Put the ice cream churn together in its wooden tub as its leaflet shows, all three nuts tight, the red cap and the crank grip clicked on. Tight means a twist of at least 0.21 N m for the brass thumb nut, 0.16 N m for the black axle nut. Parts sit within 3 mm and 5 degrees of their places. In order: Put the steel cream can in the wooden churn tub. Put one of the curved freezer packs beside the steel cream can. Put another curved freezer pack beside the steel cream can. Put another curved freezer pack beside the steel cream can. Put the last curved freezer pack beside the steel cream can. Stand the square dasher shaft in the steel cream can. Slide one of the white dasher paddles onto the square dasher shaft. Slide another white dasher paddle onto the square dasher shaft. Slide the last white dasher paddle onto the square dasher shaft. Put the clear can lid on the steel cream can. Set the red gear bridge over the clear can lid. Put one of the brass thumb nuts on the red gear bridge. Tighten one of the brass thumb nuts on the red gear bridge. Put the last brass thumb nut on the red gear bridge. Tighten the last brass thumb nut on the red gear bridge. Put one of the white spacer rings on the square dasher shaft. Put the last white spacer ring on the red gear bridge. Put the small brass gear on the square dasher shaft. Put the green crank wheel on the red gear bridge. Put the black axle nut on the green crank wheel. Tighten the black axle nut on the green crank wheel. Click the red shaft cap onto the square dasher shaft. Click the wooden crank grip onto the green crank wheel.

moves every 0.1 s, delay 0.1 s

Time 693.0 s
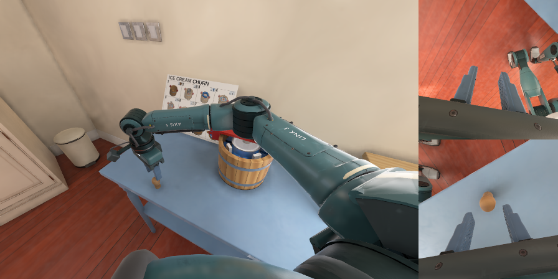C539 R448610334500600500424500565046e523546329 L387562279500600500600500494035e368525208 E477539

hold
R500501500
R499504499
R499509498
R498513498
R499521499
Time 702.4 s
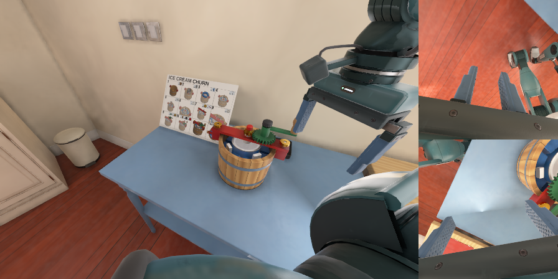C539 R552549304500600500468500595110e618529290 L387562279500600500600500494035e368525208 E477539

hold
hold
hold
hold
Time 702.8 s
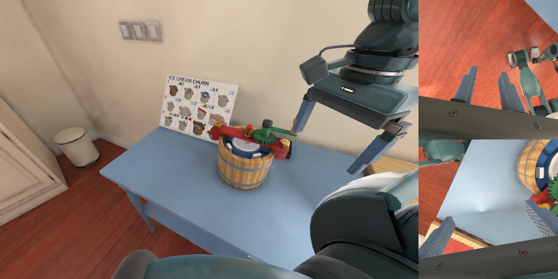C539 R552549304500600500468500595110e618529290 L387562279500600500600500494035e368525208 E477539

hold
hold
hold
hold
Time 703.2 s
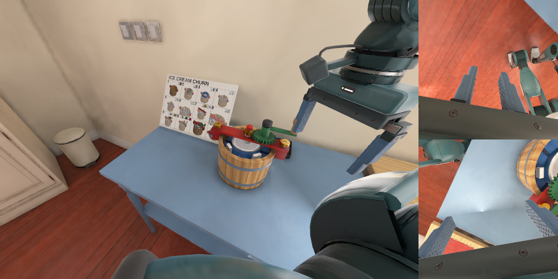C539 R552549304500600500468500595110e618529290 L387562279500600500600500494035e368525208 E477539

done
